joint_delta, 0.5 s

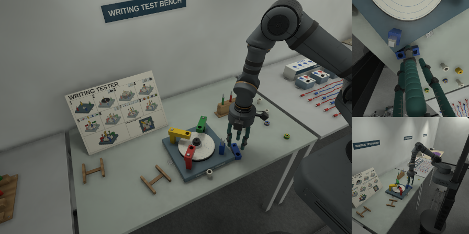R joints 30 -64 53 121 -3 7 -68, 451 92 63, 0 -1 -100, 98 20 -1, 50. Torso joints 863. Base. Camera -19 559 786, 70 -28 -66, -43 -90 -7

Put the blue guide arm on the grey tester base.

R503507511493499496493500 B500500500
